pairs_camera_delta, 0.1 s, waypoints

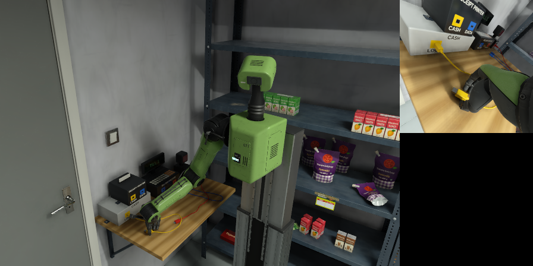R -251 501 1528, -8 92 39, 10 -38 92, 26, tips 15 27 124, 21 68 125, 4 68 125, -13 68 121. Base. Camera 1057, 1 -93 -38

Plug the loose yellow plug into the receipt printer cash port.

position x=+0 y=+1 z=-1 rotation rx=+0.2 ry=-0.2 rz=+0.3 grip=-6 thumb thumb_x=+0 thumb_y=+3 thumb_z=+0 index index_x=+0 index_y=-4 index_z=+0 middle middle_x=+0 middle_y=-4 middle_z=+0 ring ring_x=+0 ring_y=-3 ring_z=+0 | base forward=+0 left=+0 turn_left=+0.0
